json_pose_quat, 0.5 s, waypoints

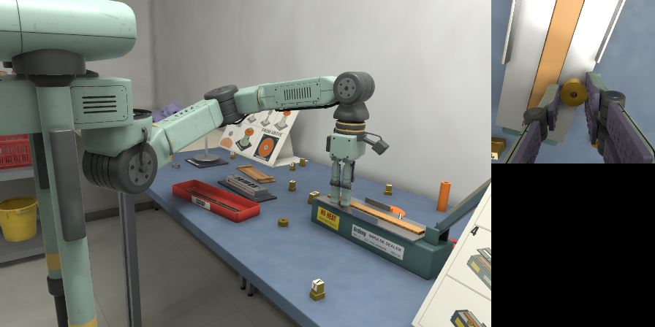R 671 -205 950, 0 0 -100, -95 -31 0, 24. Base. Camera 17 -745 1246, 55 79 -27, 82 -56 2
{"arm": {"position": [0.671, -0.205, 0.950], "rotation": [0.001, 0.810, -0.587, 0.002], "gripper": 0.024}, "base": [0.000, 0.000, 0.000]}

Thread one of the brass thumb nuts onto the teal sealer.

{"arm": {"position": [0.670, -0.206, 0.948], "rotation": [0.000, 0.369, -0.930, 0.001], "gripper": 0.016}}
